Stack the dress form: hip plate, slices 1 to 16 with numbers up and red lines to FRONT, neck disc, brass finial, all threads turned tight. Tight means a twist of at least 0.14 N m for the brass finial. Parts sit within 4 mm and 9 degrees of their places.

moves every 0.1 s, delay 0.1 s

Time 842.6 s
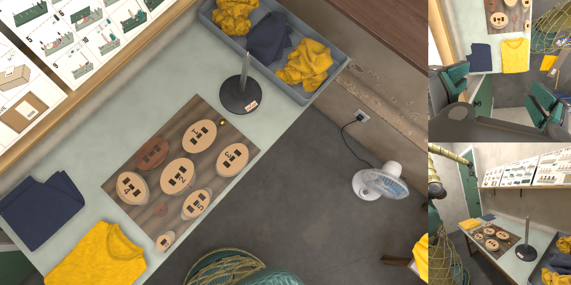C575 R351699246500600499541499409112e421605156

R501500500 B500500443
B500500439
B500500435
R501499500 B500500430
B500500427
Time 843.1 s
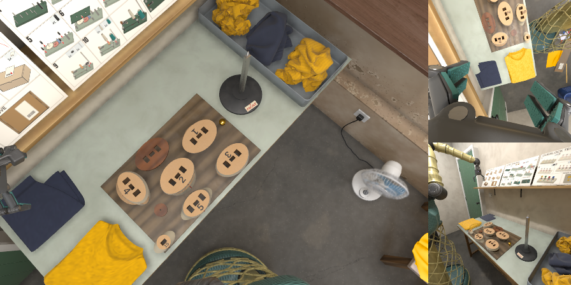C575 R372699275500600499523499403112e423605175

B500500424
R501500500 B499500421
B499500419
B500500418
B500500417
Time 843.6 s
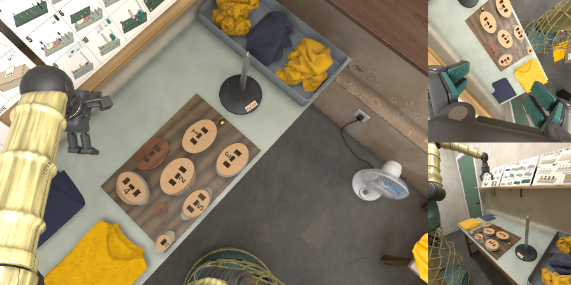C575 R418699313500600499491499400112e433605200

B500500416
B500500415
B500500416
B500500417
B500500418
